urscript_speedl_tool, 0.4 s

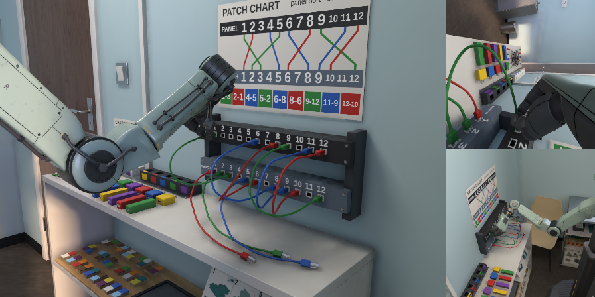R -46 179 1077, 35 66 66, -88 0 47, 0, tips 26 49 146, 23 65 151, 8 54 76, -14 52 67. Base. Camera 411, 0 20 98, 100 0 0

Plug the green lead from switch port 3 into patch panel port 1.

speedl(in_tool([0.026, 0.012, -0.040, -0.02, 0.02, 0.00]), a=5)
rq_move(254)
set_thumb([-0.011, -0.092, 0.041])
set_index([-0.022, 0.117, 0.054])
set_middle([0.000, -0.002, 0.024])
set_ring([0.000, -0.007, 0.022])
set_base([0.000, 0.000, 0.000])
